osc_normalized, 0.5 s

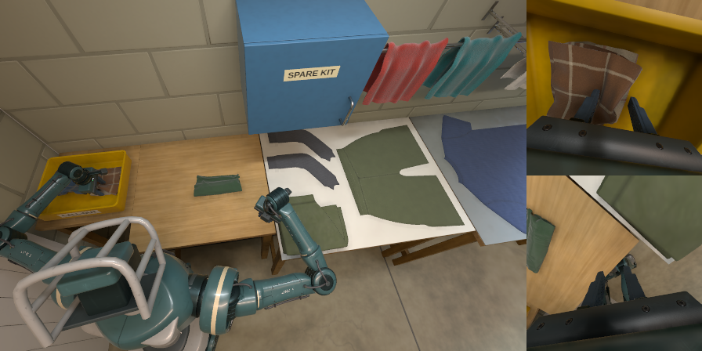R 365 -307 159, 2 17 -99, -37 -91 -16, 33. L 431 493 44, 11 4 -99, -95 -28 -12, 52. Base. Camera 42 -324 1080, 49 5 -87, 14 -99 2

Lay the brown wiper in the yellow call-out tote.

[0.000, 0.000, 0.000, 0.000, 0.000, 0.000, 0.40, -0.053, 0.138, 0.354, 0.000, 0.000, 0.000, 0.06, 0.000, 0.000, 0.000]
